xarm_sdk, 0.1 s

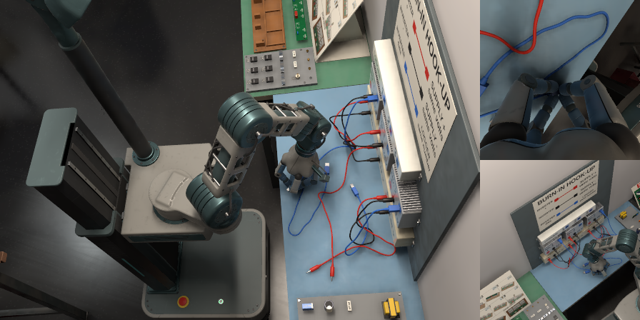R 398 68 21, -28 -22 -93, -95 16 25, 8, tips 0 -17 153, 11 0 151, 0 10 151, -17 0 153. Base. Camera 469 -579 1377, -15 48 -87, 99 3 -16
arm.set_servo_cartesian([398.2, 68.4, 21.1, 164.8, -14.8, -95.4])
arm.set_gripper_position(44)
arm.move_thumb(0.0, -17.4, 153.3)
arm.move_index(11.1, 0.0, 151.2)
arm.move_middle(0.0, 9.9, 151.1)
arm.move_ring(-16.5, 0.0, 153.5)
base.move(0.0, 0.0, 0.0)

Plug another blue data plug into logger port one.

arm.set_servo_cartesian([398.3, 68.5, 32.0, 164.9, -14.6, -95.4])
arm.set_gripper_position(0)
arm.move_thumb(0.0, 4.9, 139.5)
arm.move_index(-13.7, -2.0, 132.8)
arm.move_middle(-2.0, -14.9, 131.8)
arm.move_ring(18.4, -2.0, 125.5)
